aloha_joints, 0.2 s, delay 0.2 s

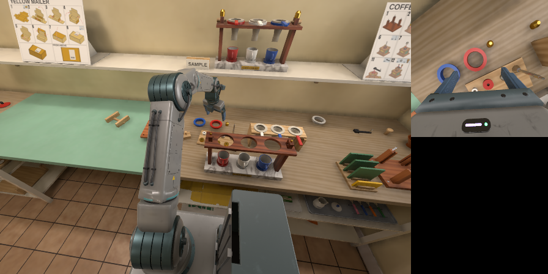R joints 85 44 -18 76 8 48 17, -39 -656 970, -15 -21 -97, -88 48 3, 99. Torso joints 521. Base. Head -83 46. Camera -67 69 1533, 8 -69 -72, -99 -12 0
[1.492, 0.773, -0.316, 1.324, 0.136, 0.837, 0.289, 0.90, 0.521, 0.000, 0.000, 0.000, -1.449, 0.800]

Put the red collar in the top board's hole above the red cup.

[1.512, 0.910, -0.302, 1.239, 0.172, 0.775, 0.313, 0.90, 0.521, 0.000, 0.000, 0.000, -1.448, 0.800]
